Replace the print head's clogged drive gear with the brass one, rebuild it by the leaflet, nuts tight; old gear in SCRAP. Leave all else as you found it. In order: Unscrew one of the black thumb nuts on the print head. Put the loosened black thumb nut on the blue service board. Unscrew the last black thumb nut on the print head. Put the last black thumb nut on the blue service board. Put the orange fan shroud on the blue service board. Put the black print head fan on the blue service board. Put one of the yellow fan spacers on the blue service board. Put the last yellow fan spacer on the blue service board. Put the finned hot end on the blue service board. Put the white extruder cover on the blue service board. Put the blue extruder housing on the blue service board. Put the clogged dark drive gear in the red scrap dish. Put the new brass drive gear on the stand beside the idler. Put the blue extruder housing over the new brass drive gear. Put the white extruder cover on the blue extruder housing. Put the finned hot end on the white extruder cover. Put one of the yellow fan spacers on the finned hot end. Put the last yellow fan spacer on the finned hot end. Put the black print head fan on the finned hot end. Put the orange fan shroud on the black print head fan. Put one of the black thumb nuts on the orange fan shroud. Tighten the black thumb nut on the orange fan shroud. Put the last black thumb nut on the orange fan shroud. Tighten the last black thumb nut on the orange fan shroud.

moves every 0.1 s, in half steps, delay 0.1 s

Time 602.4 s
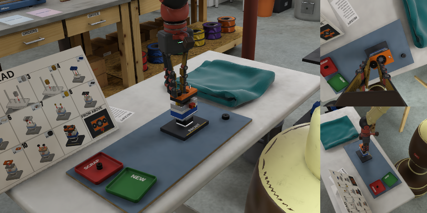C529 R506619496500600501597500526023e542476429

R500496498500622502500
R500496498500622502500
R500496498500622502500
R500496498500624502500
R500496498500624500500
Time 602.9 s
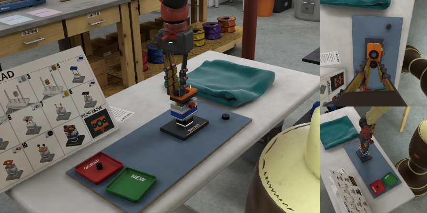C529 R506619496500600500567500425023e542476430

R500496498500622500500
R500496498500622500500
R500496498500622500500
R500496498500622500500
R500496498500614500500
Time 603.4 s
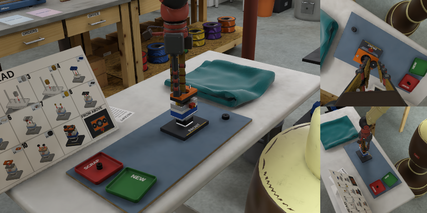C529 R506619496500600500463500407023e542476430

R500496498500574500500
R500496498500530500500
hold
hold
R500496498500500500510
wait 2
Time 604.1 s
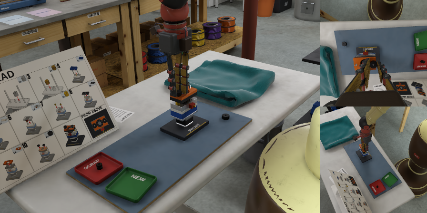C529 R506619496500600500435500424023e542476430

hold
hold
hold
R502498496502494500500
R502496496502472500500
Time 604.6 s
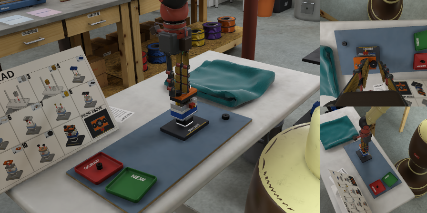C529 R506619496500600501436501423033e542476430

R500496496500444500500
R500496496500418500500
R502498496500400500500
R502496498500390500500
R502496498500388500500
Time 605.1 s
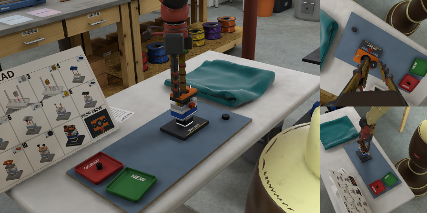C529 R506619496500600501505501400033e542476429

R500496498500388500500
R500498496500388500500
R500496498500388500500
R502496498502388500500
R502496498502388500500
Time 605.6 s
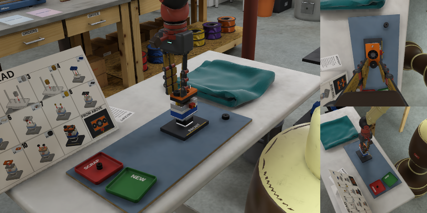C529 R506619496500600501587501451033e542476430

R502496496500388500500
R500496498500388500500
R500496498500388500500
R500498498502388500500
R500496498502388500500
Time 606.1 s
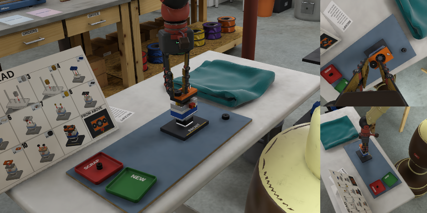C529 R506619496499600501588500548033e542476430

R500496498500388498500
R500496498500388498500
R500498498500388500500
R500496498500394500500
R502496498502432500500
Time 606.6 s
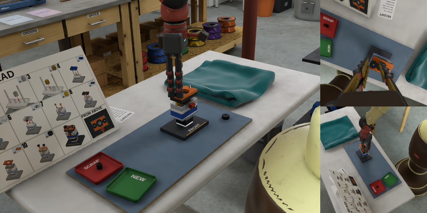C529 R506619496500600500507500600033e542476430

R500496496
R500496496500496500500
hold
hold
R502496498500502500482
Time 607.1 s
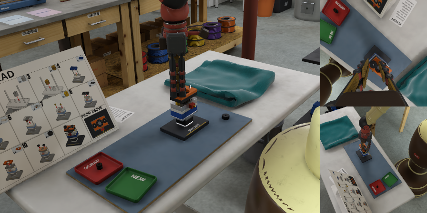C529 R506619496500600501495499600033e542476430

hold
R500496496
hold
hold
hold
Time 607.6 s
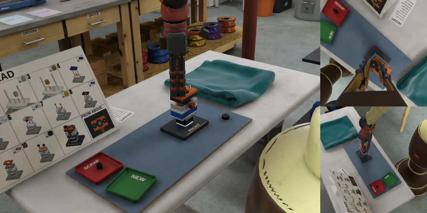C529 R506619496500600500496500600023e542476430

hold
hold
R500496498500504500500
R500498498500526500500
R500498498500554502500
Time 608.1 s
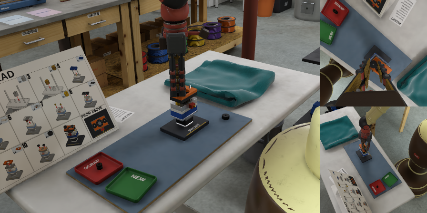C529 R506619496500600500503500600023e542476430

R500498498500584502490
R500498498500604500500
R500498498500614500500
R500498498500616500500
R500498498500616500500
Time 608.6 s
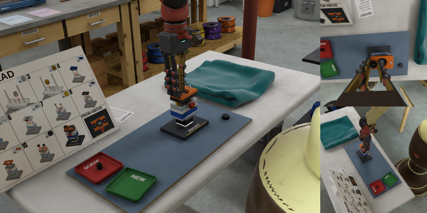C529 R506619496500600500580500559023e542476430

R500498498500616500500
R500498498500616500500
R502498498500616500500
R502498498500616500500
R502498498500616500500
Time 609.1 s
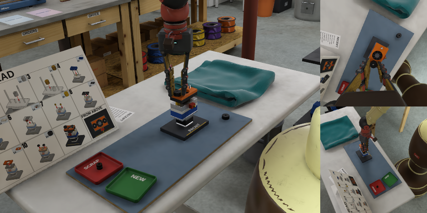C529 R506619495500600500592500460023e542476430

R502498498500616500500
R502498498500614500500
R502498498500598500500
R502498498500578500500
R502498498500562500500
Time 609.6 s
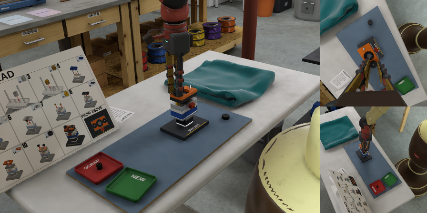C529 R506619495500600501525501403023e542476430

R502498498500552500500
R502498498500544500500
R502498498500536500500
R502498498500522500500
hold
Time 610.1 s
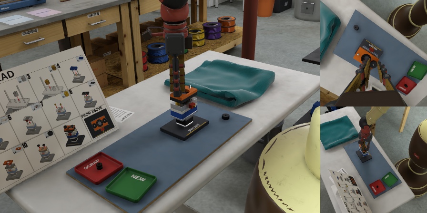C529 R506619496500600501490501401023e542476430

hold
R504498498500502500512
hold
hold
hold
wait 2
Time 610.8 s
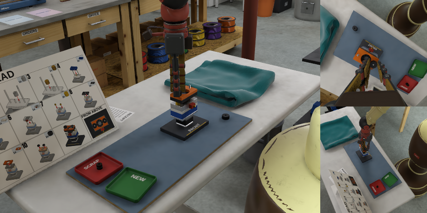C529 R506620496500600500488500401028e542476430

hold
hold
R498494496
R500480496
R504466498500494500500
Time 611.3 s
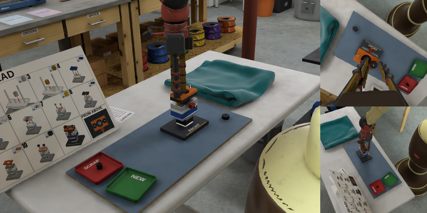C529 R506619495500600500488500401035e542476429

R525452510500470500500
R551450521500442500500
R574464533500418500500
R586486537500402500500
R588510540500394500500
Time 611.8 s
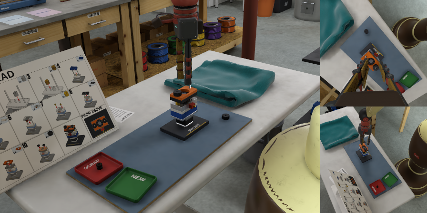C529 R517610501499600501534501406035e551471429

R582524537502390500500
R574540531502388498500
R566548528502388498500
R559560524502388498500
R551570523502388500500
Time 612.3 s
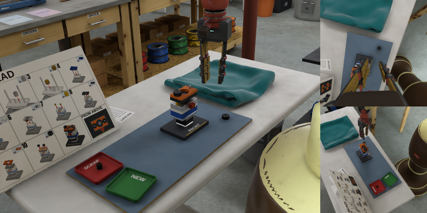C529 R537620510499600500597501477035e558478438

R541580515502394498500
R529584512504402498500
R518576505502420500500
R508562501502442500500
R504542500502464500500
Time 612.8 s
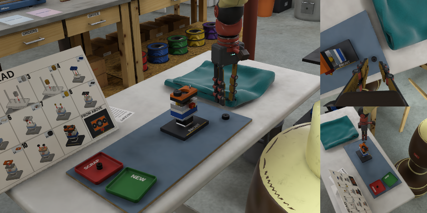C529 R545640514499600500582501557035e560491449

R502526496502480500500
R500508498502490500500
R500500496
hold
hold
